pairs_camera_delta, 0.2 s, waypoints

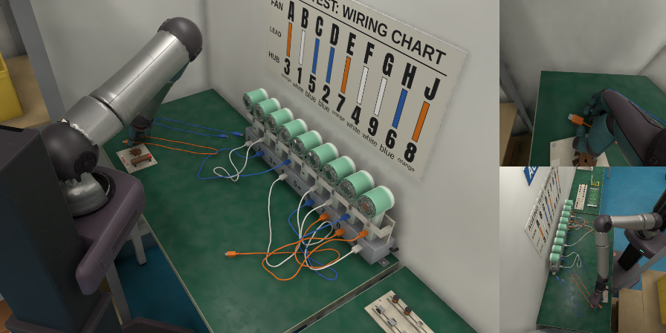R -400 -85 1446, -35 71 61, 0 -66 76, 13, tips 17 27 106, 17 66 107, 6 44 73, -10 40 65, -21 39 59. Base. Camera 901, 1 -75 -66

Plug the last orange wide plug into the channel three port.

position x=-4 y=+9 z=+11 rotation rx=+0.0 ry=+0.2 rz=+0.7 grip=+2 thumb thumb_x=+0 thumb_y=-1 thumb_z=+0 index index_x=+0 index_y=+2 index_z=+0 middle middle_x=+0 middle_y=+0 middle_z=+1 ring ring_x=+0 ring_y=-1 ring_z=+1 little little_x=+0 little_y=+0 little_z=+1 | base forward=+0 left=+0 turn_left=+0.0
